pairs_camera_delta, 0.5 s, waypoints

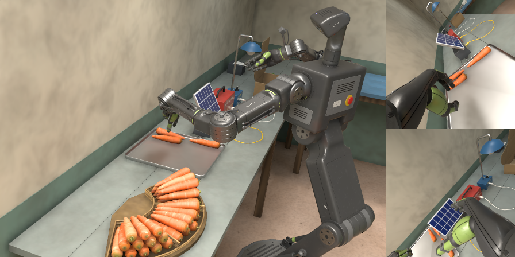R 272 -298 2026, -86 50 -11, -23 -19 96, 96, tips 15 -12 123, 21 106 124, 4 106 125, -13 107 122, -28 104 102. L -96 -9 1877, -22 80 57, -27 51 -82, 33, tips 15 -23 124, 24 -71 125, 6 -71 125, -10 -40 66, -21 -39 60. Base. Camera 915, 9 -91 -41

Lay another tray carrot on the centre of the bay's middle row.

R: position x=+0 y=+0 z=+0 rotation rx=+0.0 ry=+0.0 rz=+0.0 | L: position x=-2 y=-20 z=+113 rotation rx=+7.0 ry=+3.5 rz=-3.0 grip=-1 thumb thumb_x=+0 thumb_y=+0 thumb_z=+0 index index_x=+0 index_y=+0 index_z=+0 ring ring_x=+0 ring_y=+0 ring_z=+0 little little_x=+0 little_y=+0 little_z=+0 | base forward=+0 left=+0 turn_left=+0.0
